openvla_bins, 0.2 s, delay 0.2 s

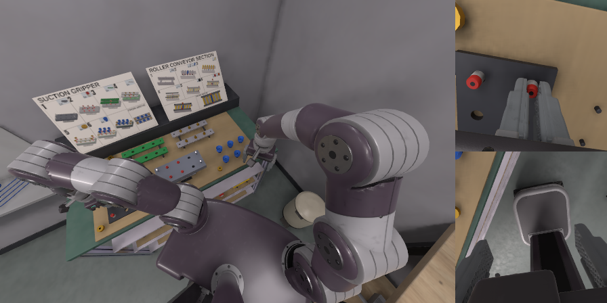R 125 49 647, 0 56 83, 92 32 -21, 94. L -560 245 720, 1 56 83, -50 -72 49, 12. Base. Camera 1628, 0 -56 -83

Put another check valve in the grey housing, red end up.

128 128 128 128 128 128 255 140 107 107 128 128 128 0 128 128 128
